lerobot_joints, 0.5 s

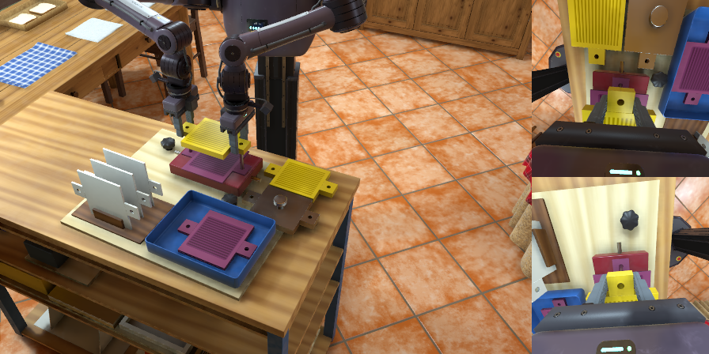R joints 115 55 -119 125 -75 7 88, 388 -224 149, 0 0 -100, -94 35 0, 44. L joints 107 1 -111 88 -71 18 66, 452 -53 150, 0 0 -100, 94 -35 0, 44. Torso joints 782. Base. Camera 1584 166 1052, -74 -10 -67, -11 99 -2
{"right_j1.pos": 115.3, "right_j2.pos": 55.0, "right_j3.pos": -119.2, "right_j4.pos": 125.0, "right_j5.pos": -75.5, "right_j6.pos": 7.0, "right_j7.pos": 87.8, "right_grip.pos": 40, "left_j1.pos": 107.4, "left_j2.pos": 1.2, "left_j3.pos": -110.5, "left_j4.pos": 87.6, "left_j5.pos": -70.6, "left_j6.pos": 18.1, "left_j7.pos": 65.8, "left_grip.pos": 40, "t1.pos": 782.2, "forward.pos": 0.0, "left.pos": 0.0, "turn_left.pos": 0.0}

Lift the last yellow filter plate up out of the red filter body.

{"right_j1.pos": 118.8, "right_j2.pos": 54.4, "right_j3.pos": -120.3, "right_j4.pos": 125.3, "right_j5.pos": -75.5, "right_j6.pos": 9.7, "right_j7.pos": 88.3, "right_grip.pos": 52, "left_j1.pos": 108.9, "left_j2.pos": 1.4, "left_j3.pos": -109.7, "left_j4.pos": 88.0, "left_j5.pos": -71.5, "left_j6.pos": 19.5, "left_j7.pos": 65.7, "left_grip.pos": 30, "t1.pos": 782.6, "forward.pos": 0.0, "left.pos": 0.0, "turn_left.pos": 0.0}
